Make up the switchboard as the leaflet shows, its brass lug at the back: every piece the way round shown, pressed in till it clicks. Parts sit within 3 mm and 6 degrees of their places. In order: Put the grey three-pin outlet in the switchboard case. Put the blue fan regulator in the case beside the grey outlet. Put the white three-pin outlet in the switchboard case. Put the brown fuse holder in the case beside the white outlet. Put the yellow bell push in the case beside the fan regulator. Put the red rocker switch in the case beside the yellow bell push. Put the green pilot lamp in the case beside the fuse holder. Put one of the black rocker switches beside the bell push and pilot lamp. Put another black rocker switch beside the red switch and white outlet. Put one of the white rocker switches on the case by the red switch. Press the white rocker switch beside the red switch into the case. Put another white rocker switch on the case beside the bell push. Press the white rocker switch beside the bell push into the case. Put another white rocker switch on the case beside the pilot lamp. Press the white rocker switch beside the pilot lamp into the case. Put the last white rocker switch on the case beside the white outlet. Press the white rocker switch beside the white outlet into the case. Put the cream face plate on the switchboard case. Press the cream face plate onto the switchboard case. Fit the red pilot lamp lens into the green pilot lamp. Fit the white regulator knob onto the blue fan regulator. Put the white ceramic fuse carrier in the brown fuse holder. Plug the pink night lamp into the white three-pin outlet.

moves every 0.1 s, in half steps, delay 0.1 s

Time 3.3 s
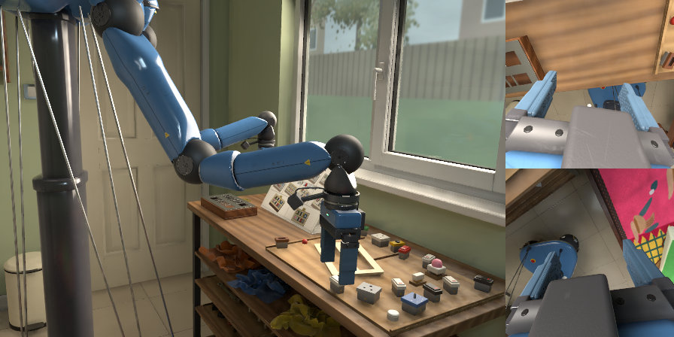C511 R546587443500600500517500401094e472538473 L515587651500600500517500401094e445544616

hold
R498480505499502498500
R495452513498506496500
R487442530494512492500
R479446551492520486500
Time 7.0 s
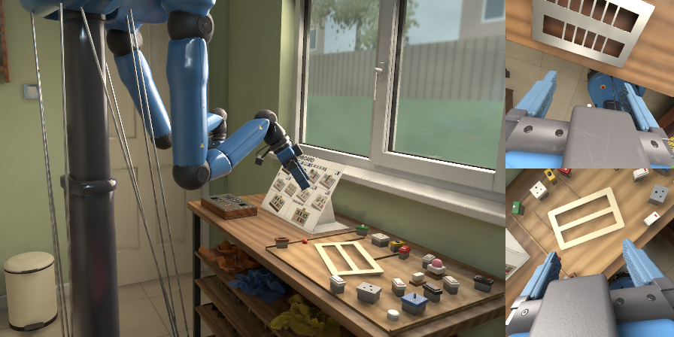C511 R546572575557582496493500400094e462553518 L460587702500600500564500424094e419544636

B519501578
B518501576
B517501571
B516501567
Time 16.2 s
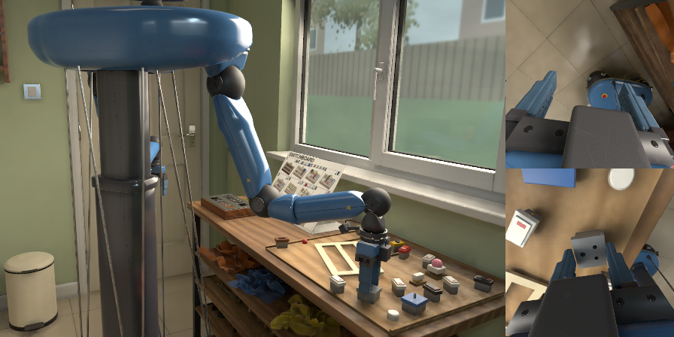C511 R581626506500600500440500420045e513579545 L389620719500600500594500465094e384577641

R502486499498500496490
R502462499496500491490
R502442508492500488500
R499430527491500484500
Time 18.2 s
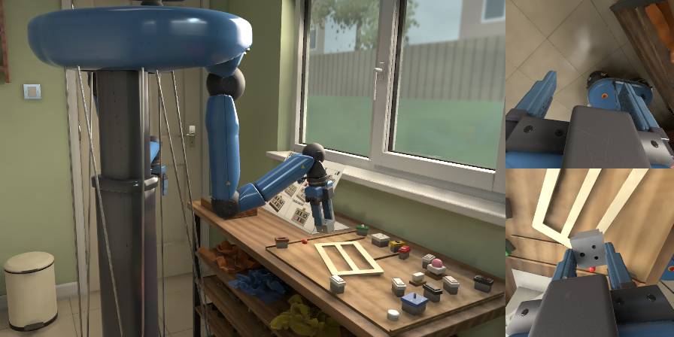C511 R562607587520598505431518430044e483586563 L389620719500600500594500465094e384577641

R452500601509504505500
R448500599510504507500
R446500598510504507500
R443502597508506507500
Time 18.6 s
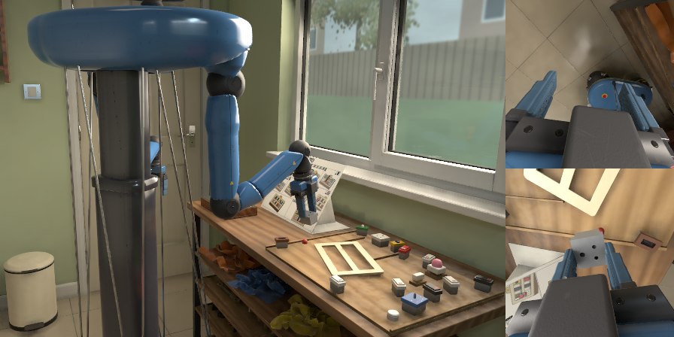C511 R551607609517598511428520434044e482586563 L389620719500600500594500465094e384577641

R441502597508506507500
R440500596508504507500
R437500593506504508500
R433500590504504509500
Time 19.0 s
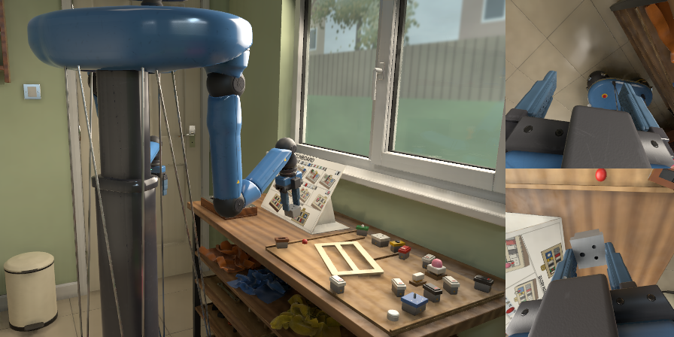C511 R538607630513598515424520438044e485586567 L389620719500600500594500465094e384577641

R431500589503504507500
R431500589503504507500
R427500586502506508500
R426500584500506509500
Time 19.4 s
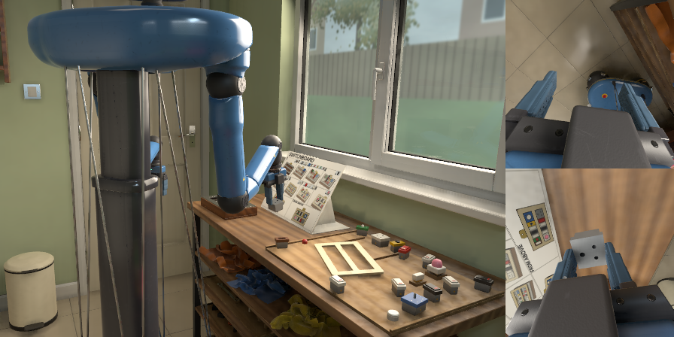C511 R523607650509598517421517441044e488585575 L389620719500600500594500465094e384577641

R426500583499504507500
R422500580499504507500
R420500579497506508500
R420500576496506506500
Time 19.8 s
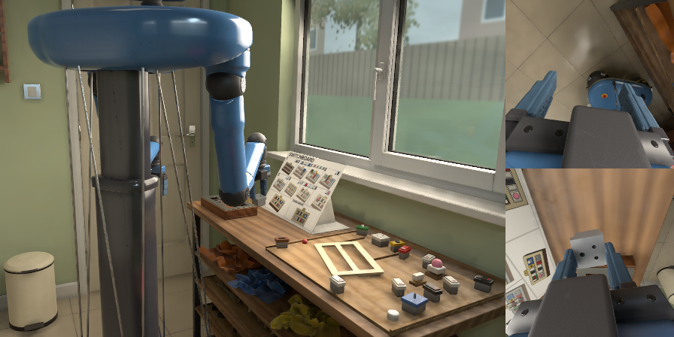C511 R507607667504599515418512444044e488583588 L389620719500600500594500465094e384577641

R419500572495504504500
R420500570494504505500
R425504563491506504500
R430508554488506503500
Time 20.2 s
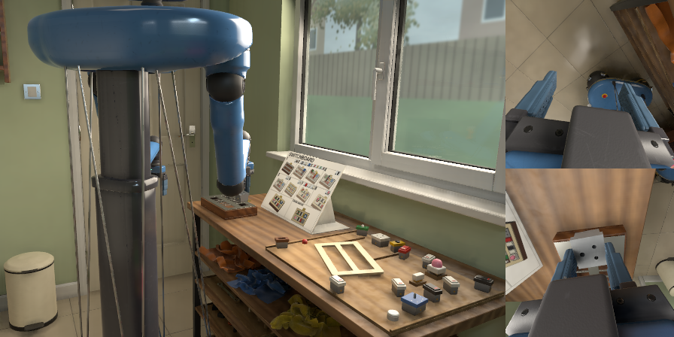C511 R489608683501599510416506446044e484577602 L389620719500600500594500465094e384577641

R448516539487502501500
R472526520489500501500
R490524507494500501500
R498510501
